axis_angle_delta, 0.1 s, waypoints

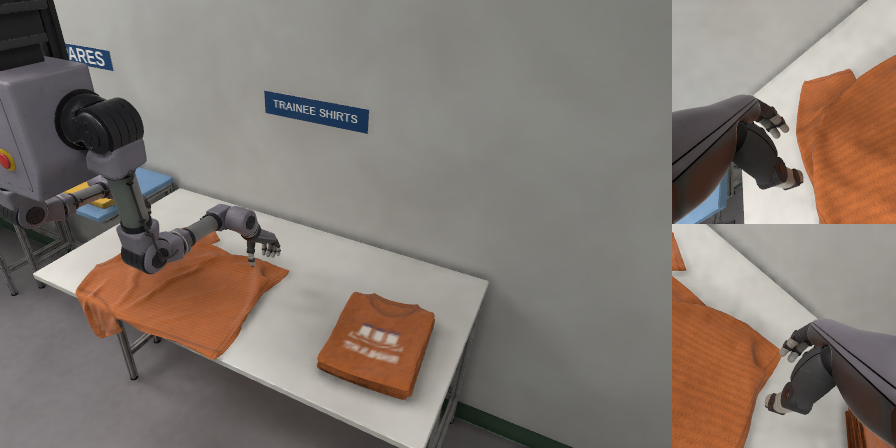R 470 -242 937, -7 -1 -100, 100 0 -7, 59, tips 15 9 124, 24 84 125, 5 84 125, -14 84 122, -36 85 109. L 461 304 936, -3 0 -100, -100 0 3, 59, tips 15 -10 125, 24 -83 126, 5 -84 125, -14 -84 122, -36 -84 110. Base. Camera -583 -1054 1900, 76 38 -53, 46 -89 2

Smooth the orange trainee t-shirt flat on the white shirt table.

right position: 0.0 0.0 0.0; gripper: 6.0; thumb: 0.0 0.0 0.0; index: 0.0 -0.1 0.0; middle: 0.0 -0.1 0.0; ring: 0.0 -0.1 0.0; little: 0.0 0.0 0.0
left position: 0.0 -0.1 0.1; rotation: -0.60 0.47 -0.65 0.4; gripper: 5.9; thumb: 0.0 0.0 0.0; index: 0.0 -0.1 0.0; middle: 0.0 0.0 0.0; ring: 0.0 0.0 0.0; little: 0.0 0.1 0.0
base: 5.3 0.0 0.1
